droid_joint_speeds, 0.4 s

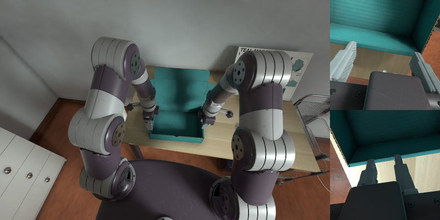R joints -9 35 10 116 0 19 -85, 409 -132 842, 0 0 -100, 100 8 0, 32. L joints -7 26 23 114 1 18 -80, 385 150 844, 0 -1 -100, -100 -9 0, 94. Torso joints 668. Base. Camera 12 12 1531, 54 9 -83, 17 -99 0

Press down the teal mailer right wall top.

[0.01, 0.00, 0.01, 0.01, 0.00, -0.02, -0.01, 0.24, 0.00, 0.00, 0.00, 0.00, 0.00, 0.00, 0.00, 0.00, 0.000, 0.000, 0.000, 0.000]
